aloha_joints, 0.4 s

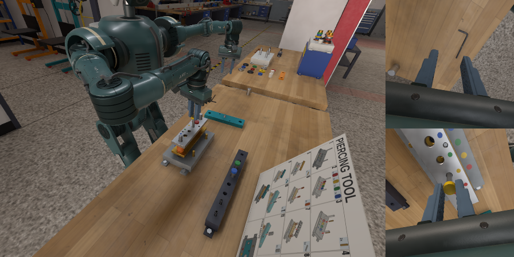R joints 90 32 -85 117 93 -93 10, 368 -77 160, -1 2 -100, -97 25 1, 18. L joints 106 82 -93 125 -81 100 -32, 338 347 200, 0 0 -100, -96 -26 0, 35. Torso joints 426. Base. Camera 626 -613 549, -35 72 -61, 88 47 6
[1.854, 1.436, -1.627, 2.175, -1.410, 1.738, -0.552, 0.32, 1.575, 0.559, -1.485, 2.042, 1.621, -1.632, 0.171, 0.16, 0.426, 0.000, 0.000, 0.000]

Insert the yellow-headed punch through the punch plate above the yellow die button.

[1.854, 1.436, -1.627, 2.175, -1.410, 1.738, -0.552, 0.32, 1.555, 0.561, -1.499, 2.045, 1.595, -1.617, 0.170, 0.08, 0.426, 0.000, 0.000, 0.000]
